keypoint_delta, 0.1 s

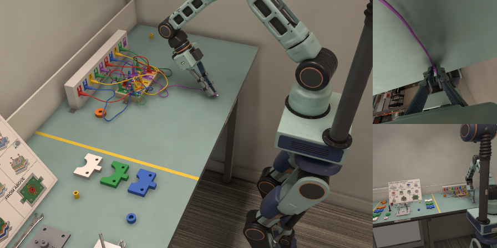R 87 965 1243, 54 79 -30, 49 0 87, 10. Base. Camera 1928, 0 68 74, 100 0 0

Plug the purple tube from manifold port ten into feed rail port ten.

R504470506504500510493501492 B500500500
